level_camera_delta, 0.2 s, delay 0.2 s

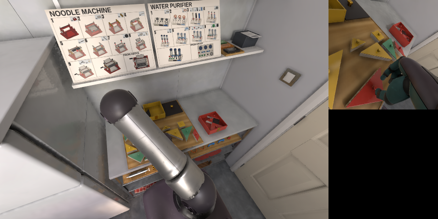R 2 800 420, 1 100 0, 82 -1 57, 12, tips 15 28 124, 16 66 126, 6 43 74, -10 40 66, -21 39 59. Base. Camera 1697, 0 74 68, 100 0 0

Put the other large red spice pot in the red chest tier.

R496506498500500500499t500500500i500500500m500500500r500500500l500500500 B500500500
